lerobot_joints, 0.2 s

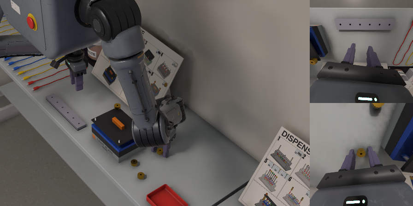R joints 3 22 -42 78 -40 -60 59, 307 -151 17, 0 0 -100, -35 94 0, 39. L joints -39 1 -1 118 -1 -79 -7, 202 240 130, 0 0 -100, 18 98 0, 36. Torso joints 727. Base. Camera -609 -1149 1381, 51 58 -64, 77 -63 4
{"right_j1.pos": 3.5, "right_j2.pos": 21.8, "right_j3.pos": -41.7, "right_j4.pos": 78.5, "right_j5.pos": -39.8, "right_j6.pos": -60.0, "right_j7.pos": 58.7, "right_grip.pos": 42, "left_j1.pos": -38.7, "left_j2.pos": 0.8, "left_j3.pos": -1.0, "left_j4.pos": 118.1, "left_j5.pos": -1.4, "left_j6.pos": -79.3, "left_j7.pos": -7.5, "left_grip.pos": 39, "t1.pos": 727.5, "forward.pos": 0.0, "left.pos": 0.0, "turn_left.pos": 0.0}

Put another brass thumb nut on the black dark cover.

{"right_j1.pos": 3.4, "right_j2.pos": 21.9, "right_j3.pos": -41.7, "right_j4.pos": 78.5, "right_j5.pos": -39.7, "right_j6.pos": -60.0, "right_j7.pos": 58.7, "right_grip.pos": 0, "left_j1.pos": -38.7, "left_j2.pos": 0.8, "left_j3.pos": -1.0, "left_j4.pos": 118.1, "left_j5.pos": -1.4, "left_j6.pos": -79.3, "left_j7.pos": -7.5, "left_grip.pos": 38, "t1.pos": 727.5, "forward.pos": 0.1, "left.pos": -0.1, "turn_left.pos": 0.0}
